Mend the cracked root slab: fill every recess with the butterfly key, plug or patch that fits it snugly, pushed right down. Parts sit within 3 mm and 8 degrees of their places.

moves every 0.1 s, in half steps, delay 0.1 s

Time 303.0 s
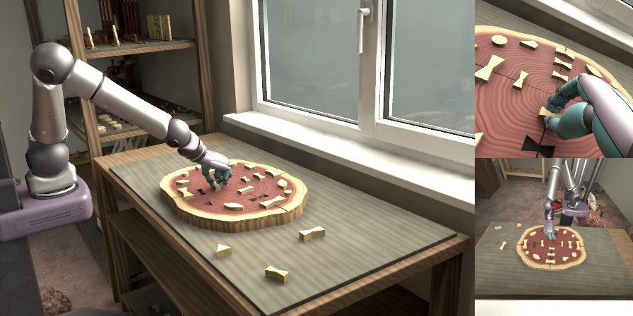C519 R477632587495597524593496536003t515537624i524555625m507556624r490543556l478542551e390530537

hold
hold
R498506499t502510497i499495498m499496499
R498502499t500501500i500500501m500499500
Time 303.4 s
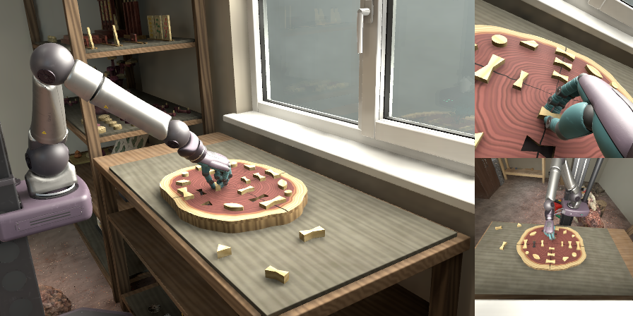C519 R477632587495597524593496536003t516537624i524555625m507556624r490543556l478542551e390530537

R498500499t500498500i500502500m500502500
R498496499502500501500t500496500i500504500m500504500
R498484499t500490500i500513500m500511501r500499502l500499501
R496472499500500500500t500483500i500517500m500518501r500496504l501497503
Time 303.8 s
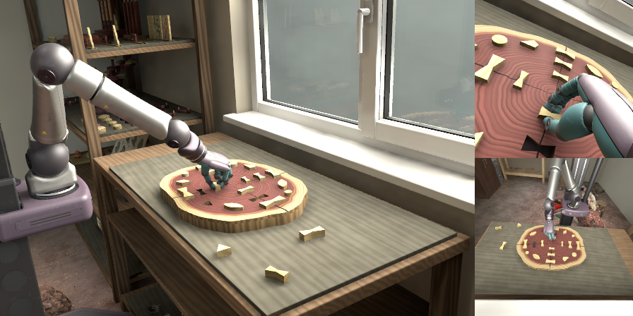C519 R477632587494597524593496536010t515533624i524559626m507559624r490543556l478542551e390530537

R490466499491500497500t500489500i500512500m500512501r500499505l501498505
R480472497480500495500r500499503l500499503
R470482496469500493500r500501504l500500502
R464492494464500494500l500500502
